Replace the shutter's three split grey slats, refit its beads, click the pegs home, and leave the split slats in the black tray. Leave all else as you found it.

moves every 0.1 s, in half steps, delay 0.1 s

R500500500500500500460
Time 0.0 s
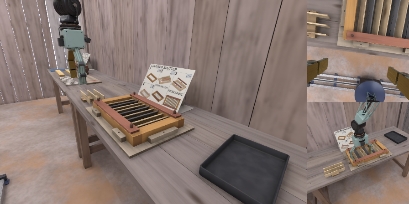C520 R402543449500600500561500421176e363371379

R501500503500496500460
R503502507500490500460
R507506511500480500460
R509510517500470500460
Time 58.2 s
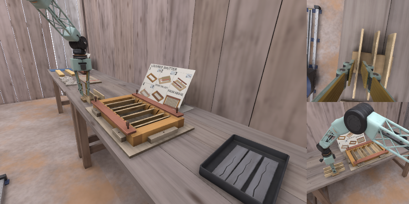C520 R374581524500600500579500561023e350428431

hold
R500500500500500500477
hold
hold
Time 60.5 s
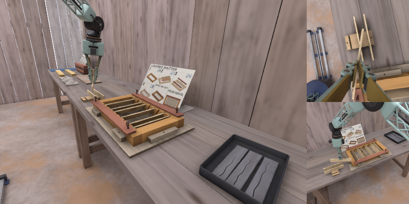C520 R402552506483598506596515525006e372407411

R563500461501536517500
R563500461502536515500
R566500460502536515500
R564498459502536515500
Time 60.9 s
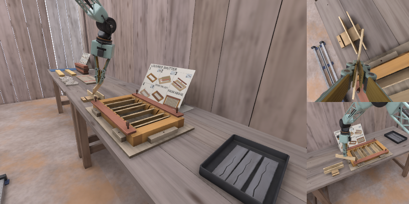C520 R415553498474596513597526499006e385406403

R566498460503536518500
R564500459501536517500
R564500459501536517500
R563498461502536515500
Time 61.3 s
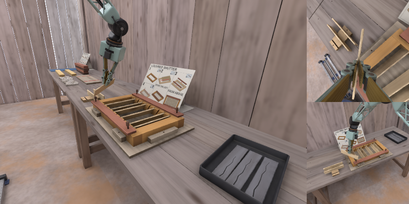C520 R428552489467592522589538474006e396406395

R565498462502536515500
R565500462502536515500
R566502460501536517500
R564500459502536515500
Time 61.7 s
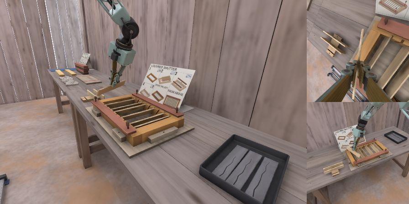C520 R442552481464587533574548453006e407406386

R564500459502536515500
R563506461502536515500
R562528462502530513500
R554548467502520508500
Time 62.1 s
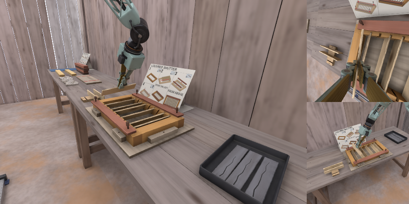C520 R455554472464583543554556437006e417408377

R537556478502510504500
R518550490
R505540496
R500532500
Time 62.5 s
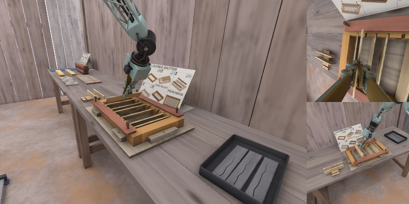C520 R460565469464581546550558436006e423416376

R500518500498502499500
hold
hold
hold
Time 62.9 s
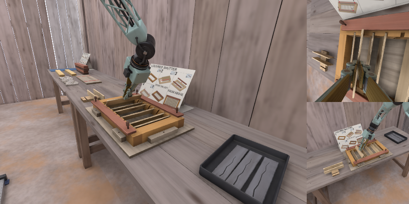C520 R460567469465582546550558435006e423417377

hold
R502496497
R503494495
R502498497
R500508500
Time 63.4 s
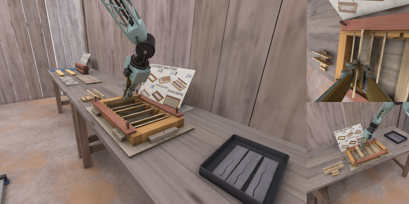C520 R461567469465582546550557435006e423416377

R499512502
R499512502
R500510500
R500512500
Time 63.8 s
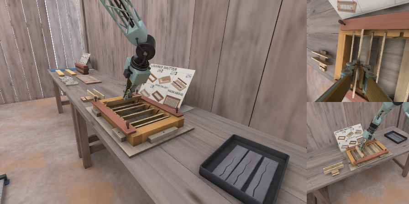C520 R461569469465582546550558435006e424418377

R499510502
R497510505
R497508505
R497508505
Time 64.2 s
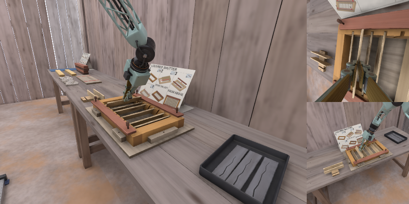C520 R460571470465582546550558435006e424419378

R497506505
hold
hold
hold
